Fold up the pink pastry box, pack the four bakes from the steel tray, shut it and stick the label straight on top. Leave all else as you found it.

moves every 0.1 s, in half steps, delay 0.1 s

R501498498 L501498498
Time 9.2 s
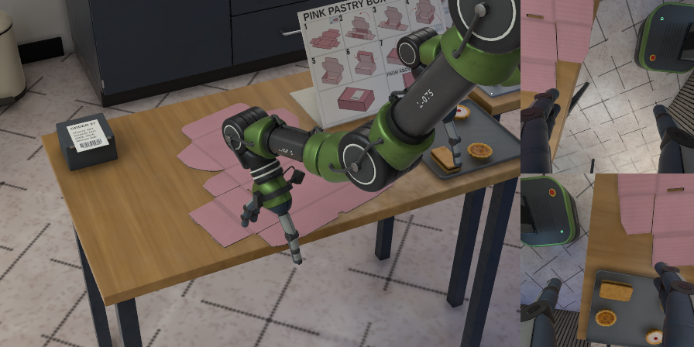C539 R598780624500600500437500578126t500425646i512574647m488574647e635693573 L505780549500600500563500422126t500575645i512426647m488426647e547693502

R498494507509512502500 L496492507504488507500
R493486521519532503500 L485484521507470519500
R488478532531552506500 L476474532512450530500
R487470535536564509500 L472468535516440533500
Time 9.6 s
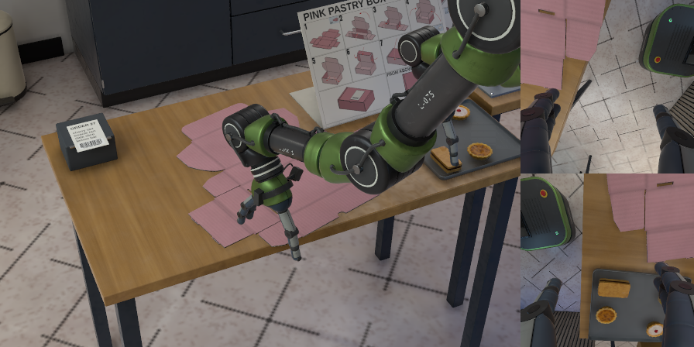C539 R597779627500600506446494584126t500425646i512574647m488574647e636694572 L503779551494600502570506429126t500575645i512426647m488426647e547694501

R490466530534570509500 L476464534517434533500
R492460525532572512500 L480458533518432528500
R495454518527574513500 L489454528519430522500
R499452511521574515500 L494448522521430515500
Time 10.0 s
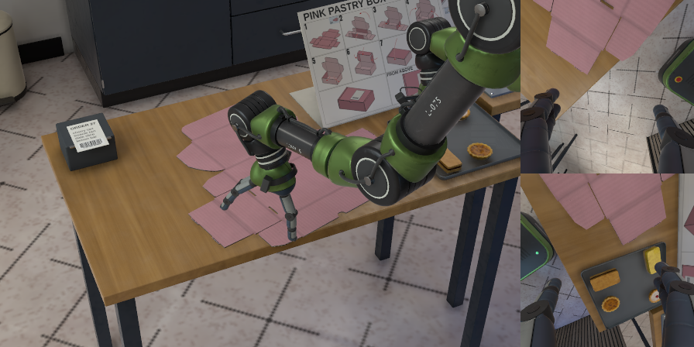C539 R595773633501596526484474595126t500425646i512574647m488574647e641697567 L498772558474596505589526462126t500575645i512426647m488426647e551696497

R501448502513574517500 L502446516521430509500
R500446494509574518500 L510444514522428504500
R500442485505574519500 L518442514521428500500
R500440479503574520500 L525442514520428498500
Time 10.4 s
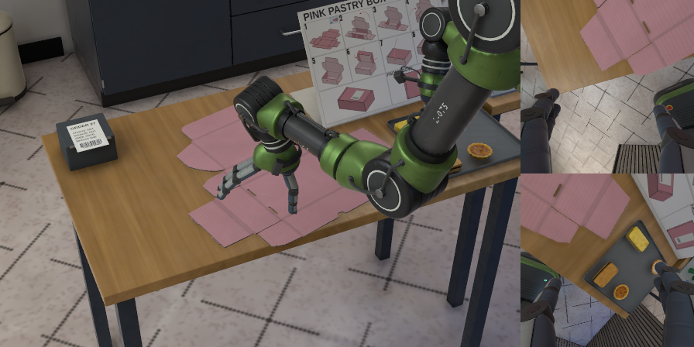C539 R594764633505594533529467590126t500425646i512574647m488574647e646700561 L498763561467594504594533505126t500575645i512426647m488426647e555699492

R501438473500574521500 L530438512519430495500
R499436465494572524500 L540438510521432488500
R496432455489570526500 L549434511524434481500
R493428446483568530500 L559430510524434475500
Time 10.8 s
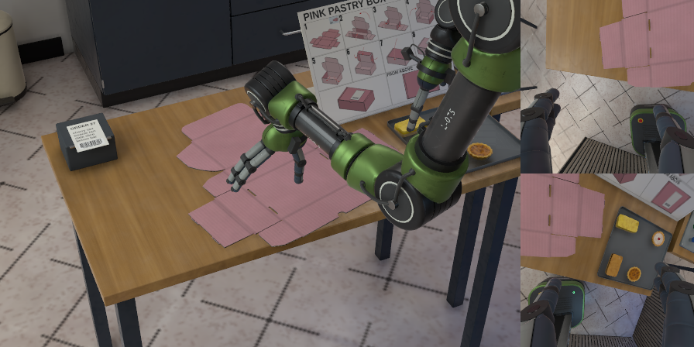C539 R594754629507595529568474568126t500425646i512574647m488574647e651702554 L504753563470595501585526547126t500575645i512426647m488426647e560701488

R490426441480566531500 L563428509523438471500
R489428439478560531500 L565430509522442469500
R491444453480546524500 L552448506516458475500
R496468472 L530470504510476485500
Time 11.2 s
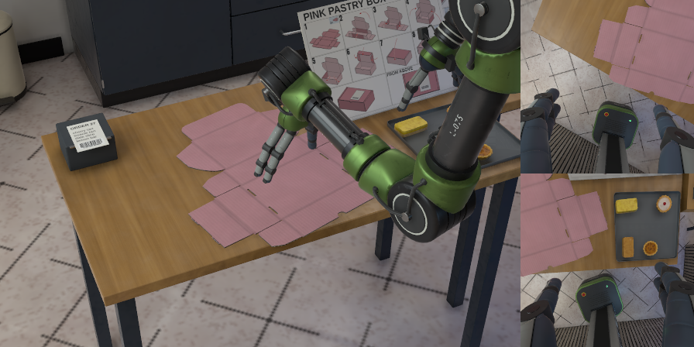C539 R592741619498599517592495539126t500425646i512574647m488574647e656704547 L514741565485599506564505577126t500575645i512426647m488426647e564702483

R499488490
L502498499501498498500
hold
hold
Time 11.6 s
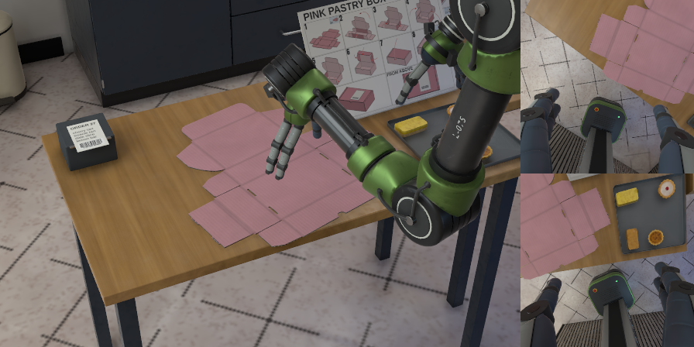C539 R592739616495599513595500532126t500425646i512574647m488574647e657704545 L517739566489599508559500581126t500575645i512426647m488426647e565703481

hold
hold
R503498495 L503496495
R503498495
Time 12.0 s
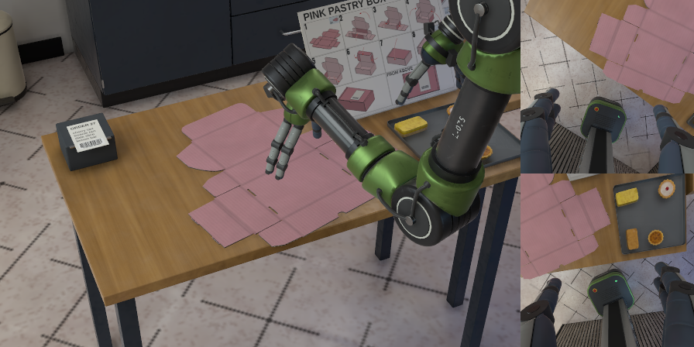C539 R592739616496599513595500533126t500425646i512574647m488574647e657704545 L517739566489599508559500581126t500575645i512426647m488426647e565703481

hold
hold
hold
B502504498
B508513492
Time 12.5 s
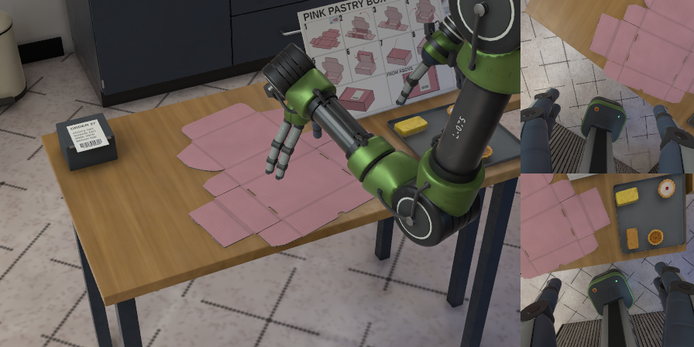C539 R592739616496599513595500533126t500425646i512574647m488574647e657704544 L517738566489599508559500581126t500575645i512426647m488426647e566703481

B517525484
B525537476
B531546471
B534551468
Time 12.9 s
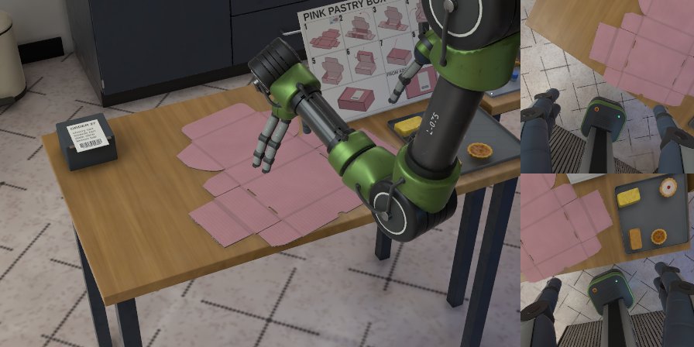C539 R586739617496599513596500528126t500425646i512574647m488574647e649704543 L509738570489599509563500578126t500575645i512426647m488426647e555703483

B535552468
B532549470
R510498499 B527542474
B521531480
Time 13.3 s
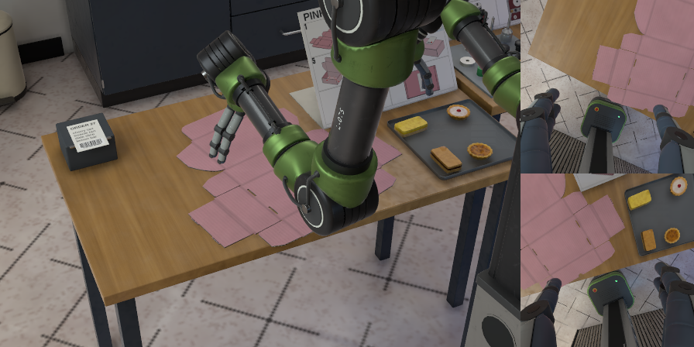C539 R571739618498599513598499519126t500425646i512574647m488574647e629704539 L490739579491599509570500572126t500575645i512426647m488426647e530703488

B513519487
hold
hold
hold
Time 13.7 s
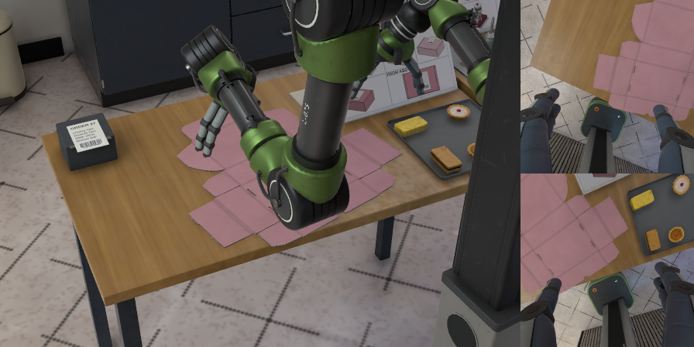C539 R568739620498599513599500516126t500425646i512574647m488574647e621704537 L486739582491599510572500570126t500575645i512426647m488426647e520703491

L501498498
hold
hold
R496502499 L496502499
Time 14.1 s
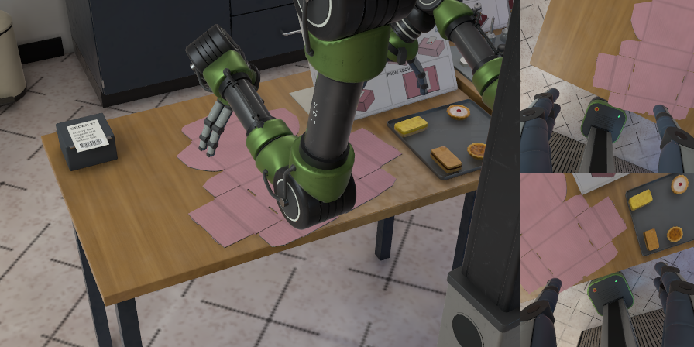C539 R569739619498599514599500516126t500425646i512574647m488574647e621704538 L486738582491599510572500570126t500575645i512426647m488426647e519703491

R501508498e500510500 L501508498e500510500
R505520496e500522500 L505520496e500522500
R505536496e500538500 L505534496e500538500
R503550497e500546500 L503548497e499546502
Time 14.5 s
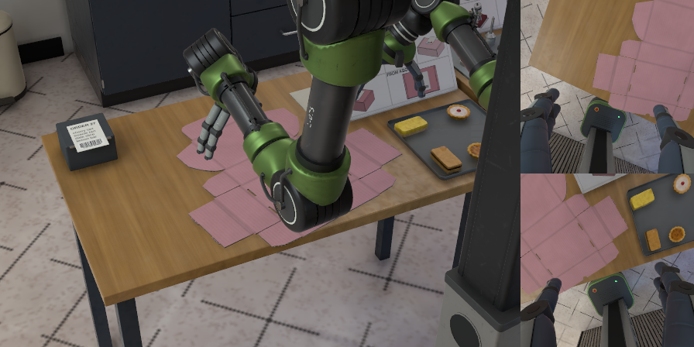C539 R568741619498599514599500516126t500425646i512574647m488574647e621705538 L486741582491599510572500570126t500575645i512426647m488426647e519704491

R499562498e500552500 L499562498e500552500
R498560499e500554500 L499562498e500552500
R498554499e499552502 L499556498e500552500
R499550498e499552502 L501550498e499552502
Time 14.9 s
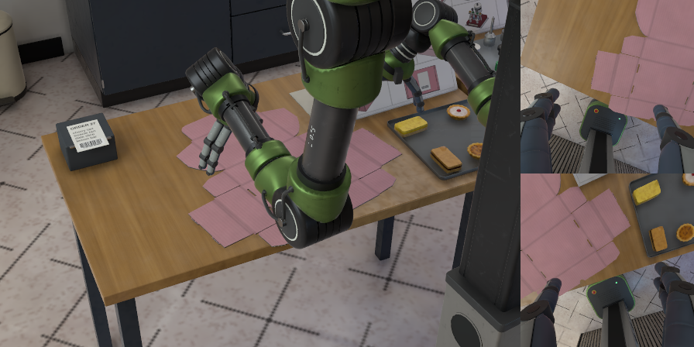C539 R568751619498599513599500516126t500425646i512574647m488574647e621714537 L486751582491599510572500570126t500575645i512426647m488426647e520713491

R501550498e499552502 L501550498e499552502
R503552497e501552502 L501552498e499552502
R502550499e499552502 L501552498e499552502
R502550499e499552502 L502552499e499552502
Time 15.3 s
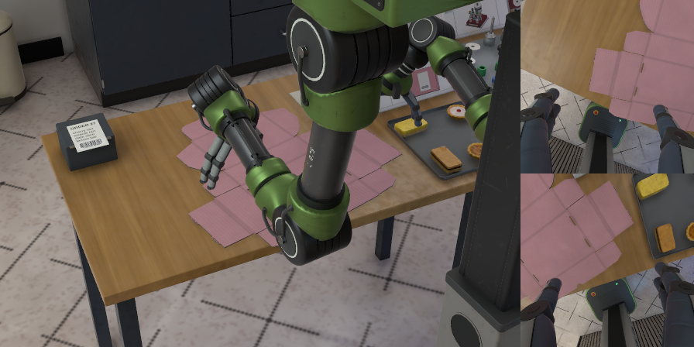C539 R568760619498599513599500516126t500425646i512574647m488574647e621723537 L486760582491599510572500570126t500575645i512426647m488426647e520722490

R500550500e499552502 L502550499e499552502
R501550498e499552502 L501550498e499552502
R501550498e499552502 L499548498e499552502
R501550498e499552502 L499550498e499552502
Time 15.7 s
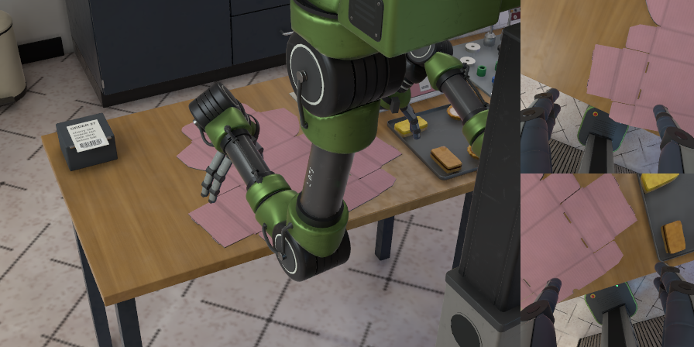C539 R568769619498599513599500516126t500425646i512574647m488574647e621732537 L486769582491599510572500570126t500575645i512426647m488426647e520731491

R501550498e499552502 L501550498e499552502
R499544498e499552502 L501544498e499552502
R499532498e497548505 L501534498e497546505
R499518498
